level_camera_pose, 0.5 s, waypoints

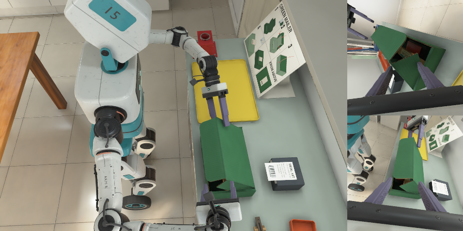R 122 958 298, 14 67 73, 97 -23 3, 80. L 161 1024 592, 18 58 -79, -44 77 46, 75. Base. Camera 1179, -3 85 53, 100 4 0
R530739324514567573597477503080 L540756398518558421456577546075 B500500500

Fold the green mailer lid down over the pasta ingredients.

R531738325510568573596475510080 L539759398519559421461578549075
